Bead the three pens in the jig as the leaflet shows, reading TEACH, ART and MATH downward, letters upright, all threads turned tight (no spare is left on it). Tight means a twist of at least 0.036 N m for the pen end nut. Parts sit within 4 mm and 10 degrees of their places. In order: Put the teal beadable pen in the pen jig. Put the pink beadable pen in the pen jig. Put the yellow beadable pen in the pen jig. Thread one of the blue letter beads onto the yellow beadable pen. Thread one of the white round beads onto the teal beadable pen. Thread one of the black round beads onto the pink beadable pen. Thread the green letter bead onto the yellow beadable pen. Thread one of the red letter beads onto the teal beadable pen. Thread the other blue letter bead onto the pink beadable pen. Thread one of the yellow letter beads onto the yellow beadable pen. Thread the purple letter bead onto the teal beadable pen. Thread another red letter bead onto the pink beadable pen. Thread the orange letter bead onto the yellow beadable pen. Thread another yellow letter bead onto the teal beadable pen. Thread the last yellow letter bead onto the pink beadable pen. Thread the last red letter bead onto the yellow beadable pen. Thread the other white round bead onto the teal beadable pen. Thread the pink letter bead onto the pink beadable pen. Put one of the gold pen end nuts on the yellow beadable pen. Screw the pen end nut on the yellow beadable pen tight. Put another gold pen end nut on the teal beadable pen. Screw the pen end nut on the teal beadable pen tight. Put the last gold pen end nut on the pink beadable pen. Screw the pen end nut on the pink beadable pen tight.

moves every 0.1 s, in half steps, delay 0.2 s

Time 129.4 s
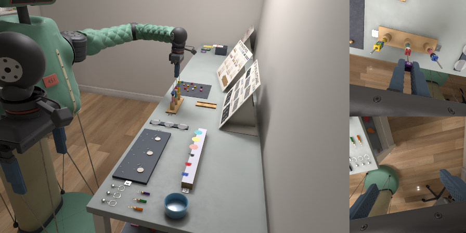C529 R438588346500600500477500403110e315539320 L509623583500600499476499403013e435584684

L497508501
L498510499
L498510499
L497508501
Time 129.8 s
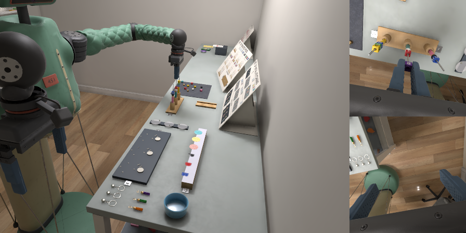C529 R438588346500600500477500403110e315539320 L509625583501600500476500403013e434584684

L499508502
L497508501
L497508501
L497508501
